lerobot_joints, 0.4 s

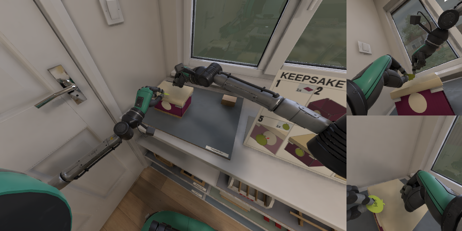R joints 89 9 -79 69 55 -30 51, 659 182 155, 12 57 -82, 86 36 37, 0, tips 21 44 80, 17 48 125, 6 44 75, -10 40 66, -22 38 60. L joints 2 45 -9 124 -65 -19 113, 566 213 159, 87 -29 -39, -43 -5 -90, 0, tips 15 -42 123, 17 -53 125, 6 -45 63, -10 -43 56, -22 -42 51. Torso joints 174. Base. Camera 178 26 457, 65 24 -72, 28 -96 -6
{"right_j1.pos": 88.7, "right_j2.pos": 9.5, "right_j3.pos": -79.3, "right_j4.pos": 69.3, "right_j5.pos": 55.2, "right_j6.pos": -30.1, "right_j7.pos": 50.8, "right_grip.pos": 0, "right_thumb_x.pos": 21.3, "right_thumb_y.pos": 43.9, "right_thumb_z.pos": 80.3, "right_index_x.pos": 17.4, "right_index_y.pos": 47.8, "right_index_z.pos": 124.5, "right_middle_x.pos": 6.2, "right_middle_y.pos": 43.5, "right_middle_z.pos": 74.6, "right_ring_x.pos": -9.9, "right_ring_y.pos": 40.4, "right_ring_z.pos": 66.0, "right_little_x.pos": -22.2, "right_little_y.pos": 38.4, "right_little_z.pos": 59.6, "left_j1.pos": 1.6, "left_j2.pos": 45.3, "left_j3.pos": -9.4, "left_j4.pos": 124.4, "left_j5.pos": -65.1, "left_j6.pos": -18.8, "left_j7.pos": 113.3, "left_grip.pos": 0, "left_thumb_x.pos": 15.2, "left_thumb_y.pos": -42.3, "left_thumb_z.pos": 123.5, "left_index_x.pos": 17.0, "left_index_y.pos": -53.1, "left_index_z.pos": 125.0, "left_middle_x.pos": 6.3, "left_middle_y.pos": -45.1, "left_middle_z.pos": 62.6, "left_ring_x.pos": -10.5, "left_ring_y.pos": -43.2, "left_ring_z.pos": 55.6, "left_little_x.pos": -22.2, "left_little_y.pos": -42.2, "left_little_z.pos": 51.0, "t1.pos": 173.8, "forward.pos": 0.0, "left.pos": 0.0, "turn_left.pos": 0.0}

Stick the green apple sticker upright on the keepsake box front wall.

{"right_j1.pos": 85.6, "right_j2.pos": 9.3, "right_j3.pos": -79.7, "right_j4.pos": 68.1, "right_j5.pos": 52.6, "right_j6.pos": -26.6, "right_j7.pos": 51.3, "right_grip.pos": 0, "right_thumb_x.pos": 21.7, "right_thumb_y.pos": 44.6, "right_thumb_z.pos": 80.6, "right_index_x.pos": 17.3, "right_index_y.pos": 47.8, "right_index_z.pos": 124.5, "right_middle_x.pos": 6.2, "right_middle_y.pos": 43.6, "right_middle_z.pos": 74.2, "right_ring_x.pos": -9.8, "right_ring_y.pos": 40.2, "right_ring_z.pos": 66.5, "right_little_x.pos": -22.4, "right_little_y.pos": 38.5, "right_little_z.pos": 60.1, "left_j1.pos": -0.9, "left_j2.pos": 35.8, "left_j3.pos": -8.3, "left_j4.pos": 118.2, "left_j5.pos": -97.6, "left_j6.pos": -15.4, "left_j7.pos": 138.9, "left_grip.pos": 0, "left_thumb_x.pos": 16.9, "left_thumb_y.pos": -51.8, "left_thumb_z.pos": 120.3, "left_index_x.pos": 18.4, "left_index_y.pos": -42.8, "left_index_z.pos": 121.1, "left_middle_x.pos": 6.3, "left_middle_y.pos": -45.0, "left_middle_z.pos": 62.4, "left_ring_x.pos": -10.7, "left_ring_y.pos": -43.5, "left_ring_z.pos": 55.3, "left_little_x.pos": -21.8, "left_little_y.pos": -42.2, "left_little_z.pos": 51.1, "t1.pos": 173.9, "forward.pos": 0.0, "left.pos": 0.0, "turn_left.pos": 0.0}
